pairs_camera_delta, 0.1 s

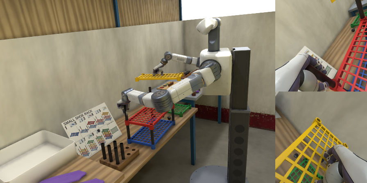R 193 -138 2034, 10 95 29, -95 0 32, 34, tips 16 11 124, 15 75 125, 6 45 63, -10 43 56, -22 42 51. L -85 149 1544, 3 90 44, 43 39 -81, 18, tips 15 -25 125, 24 -57 126, 6 -58 126, -10 -40 62, -21 -40 57. Base. Camera 848, -10 -95 -30

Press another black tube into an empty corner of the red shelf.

R: position x=+0 y=+0 z=+0 grip=-15 thumb thumb_x=+0 thumb_y=+17 thumb_z=-2 index index_x=+2 index_y=-16 index_z=-2 middle middle_x=+0 middle_y=+0 middle_z=+0 ring ring_x=+0 ring_y=+0 ring_z=+0 little little_x=+1 little_y=-1 little_z=+0 | L: position x=-1 y=-7 z=-2 rotation rx=-0.5 ry=+0.1 rz=-0.2 grip=+10 thumb thumb_x=+0 thumb_y=+6 thumb_z=-1 index index_x=+0 index_y=-10 index_z=-1 middle middle_x=+0 middle_y=-10 middle_z=-1 ring ring_x=+0 ring_y=+0 ring_z=+1 little little_x=+0 little_y=+0 little_z=+1 | base forward=+0 left=+0 turn_left=+0.0
